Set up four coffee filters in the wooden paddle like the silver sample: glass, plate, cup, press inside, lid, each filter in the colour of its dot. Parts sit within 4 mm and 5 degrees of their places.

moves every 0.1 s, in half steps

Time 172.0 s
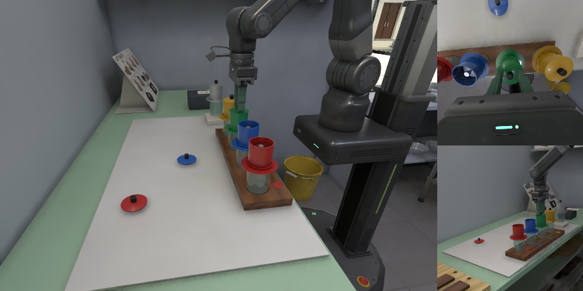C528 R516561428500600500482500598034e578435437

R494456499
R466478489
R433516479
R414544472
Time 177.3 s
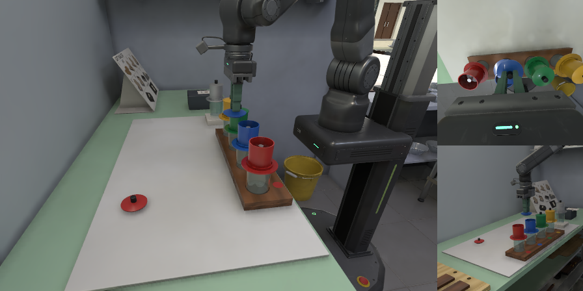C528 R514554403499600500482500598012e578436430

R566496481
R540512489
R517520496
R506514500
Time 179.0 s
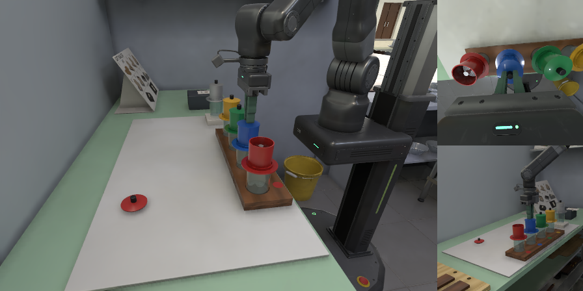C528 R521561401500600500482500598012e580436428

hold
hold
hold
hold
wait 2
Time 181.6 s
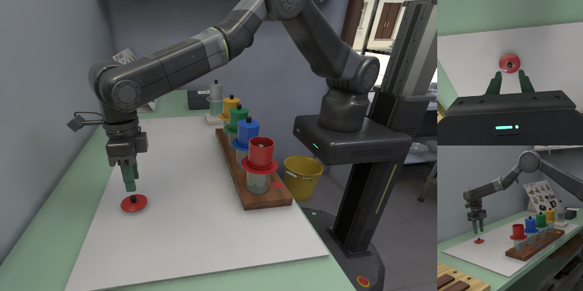C528 R451587363500600500482500598037e529489396

R492510498
hold
R501498502500500500500
hold
hold
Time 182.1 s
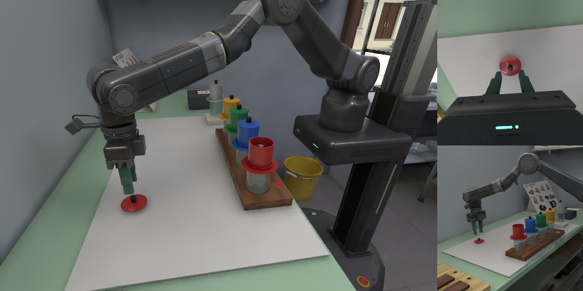C528 R450588363500600500482500598037e528491396

hold
hold
R503496503
hold
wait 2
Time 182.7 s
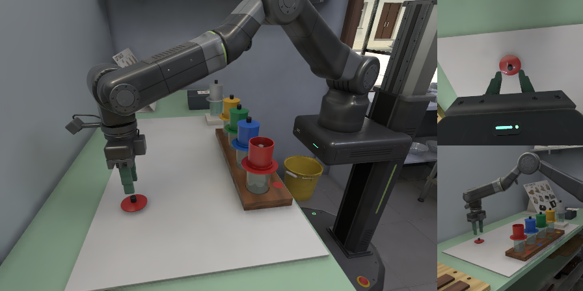C528 R450588363500600500482500598037e528490396

R501512502
R501526504
R501536504
R501538502
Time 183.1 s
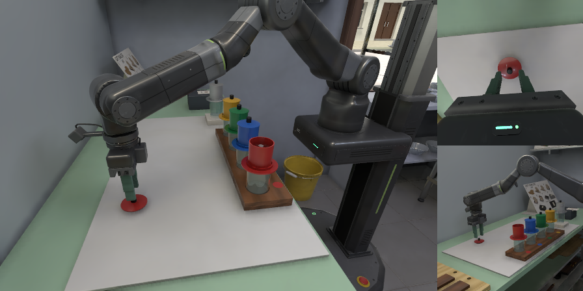C528 R450594363500600500482500598037e527493395

R501532502
R502520500
R501508502
hold
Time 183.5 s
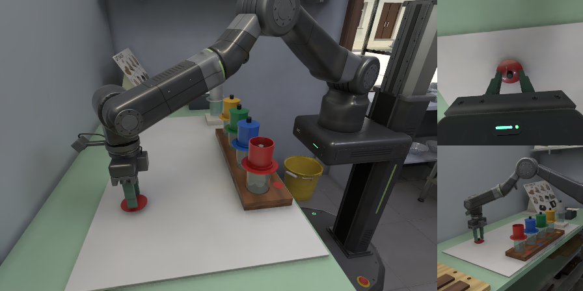C528 R450598363500600500482500598037e526496395

R501498502500500502471
hold
hold
hold
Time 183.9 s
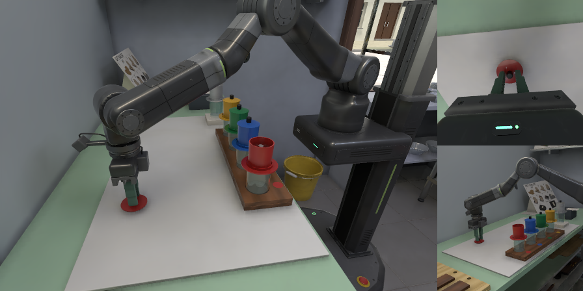C528 R450598363499600500482500598013e526495395

hold
hold
hold
R501498502500500500495
R501498502500500500504
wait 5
R504476501500500500490
R512452503
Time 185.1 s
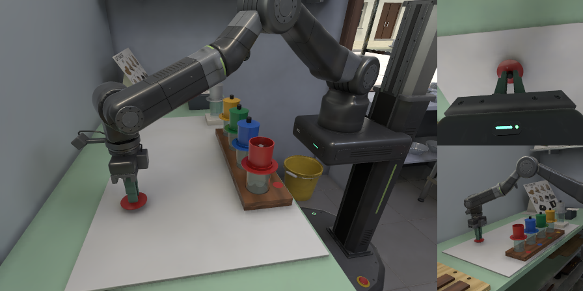C528 R450595363500600500482500598012e526494395

R539436508
R569434513
R585436513
R591442514
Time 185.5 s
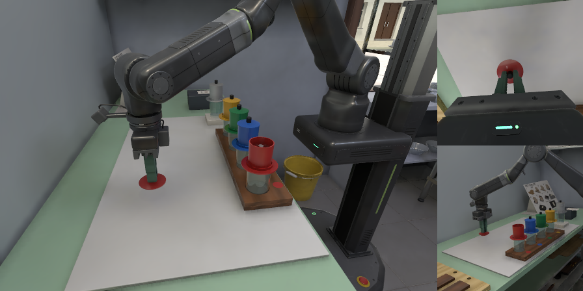C528 R465582365499600500482500598012e536477398

R591446514
R591446514
R591448516
R593448515
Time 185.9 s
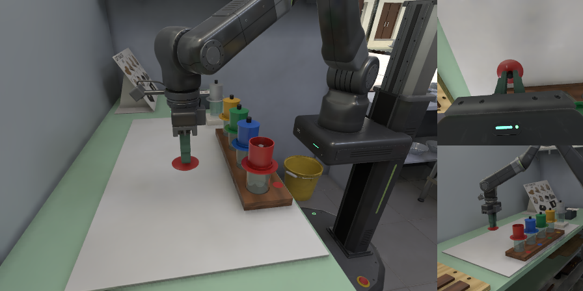C528 R485571368499600500482500598012e550460403

R591448514
R591446514
R591446516
R593448515
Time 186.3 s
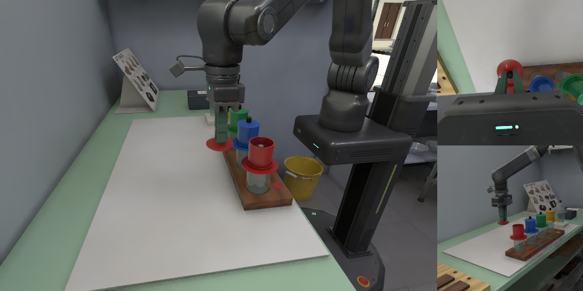C528 R504560371499600500482500598012e566447410

R593452515
R589460514
R579480513
R563500512
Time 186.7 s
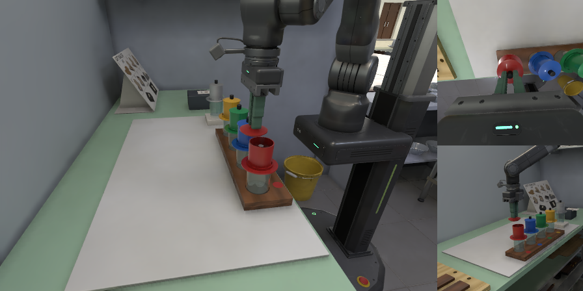C528 R522553373499600500482500598012e580439418

R537514507
R517518504
R506512501
R502504500
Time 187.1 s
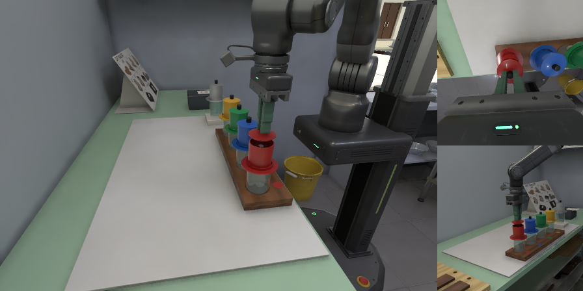C528 R526556374500600500482500598012e582438418

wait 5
R500500502
hold
hold
hold
R501506502
